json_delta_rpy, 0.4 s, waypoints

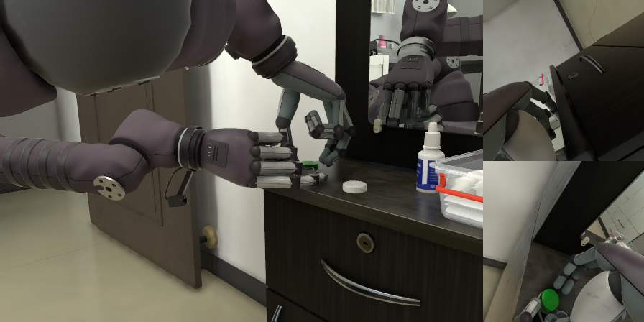R 694 -405 647, 4 -1 -100, 76 -65 4, 36, tips 15 17 139, 24 68 141, 7 68 141, -9 32 70, -22 32 63. L 669 -406 633, 79 -60 -14, 61 79 2, 45, tips 15 1 140, 15 -84 140, 6 -35 80, -9 -32 70, -22 -32 62. Camera 92 -680 789, 81 54 -21, 55 -84 -4

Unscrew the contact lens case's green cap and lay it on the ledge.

{"right": {"position": {"x": 1.5, "y": 2.2, "z": -0.4}, "rotation": {"roll": 0.1, "pitch": 0.1, "yaw": 1.5}, "thumb": {"thumb_x": 0.2, "thumb_y": 0.2, "thumb_z": -0.2}, "index": {"index_x": 0.0, "index_y": -0.1, "index_z": 0.0}, "middle": {"middle_x": 0.0, "middle_y": -1.0, "middle_z": 0.0}, "ring": {"ring_x": 0.0, "ring_y": -0.4, "ring_z": -0.4}, "little": {"little_x": -0.3, "little_y": 0.3, "little_z": -0.6}}, "left": {"position": {"x": 4.4, "y": 4.2, "z": 1.0}, "rotation": {"roll": -0.5, "pitch": 0.2, "yaw": -3.0}, "grip": 0.33, "thumb": {"thumb_x": 0.0, "thumb_y": -6.3, "thumb_z": 0.0}, "index": {"index_x": 0.0, "index_y": 8.2, "index_z": -1.0}, "middle": {"middle_x": 0.2, "middle_y": 0.0, "middle_z": -2.3}, "ring": {"ring_x": 0.0, "ring_y": -1.0, "ring_z": -1.1}, "little": {"little_x": 0.0, "little_y": 0.0, "little_z": -1.1}}}
